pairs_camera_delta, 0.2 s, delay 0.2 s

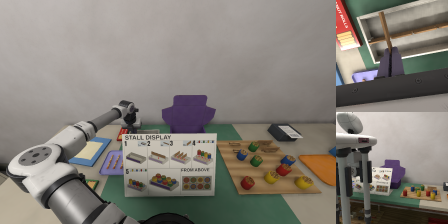R -219 141 741, 0 74 67, 100 -3 3, 2. Base. Camera 1483, 0 -81 -58

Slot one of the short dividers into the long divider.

position x=+0 y=+4 z=+3 rotation rx=+0.5 ry=+0.0 rz=+0.0 grip=-2 | base forward=+0 left=+0 turn_left=+0.0
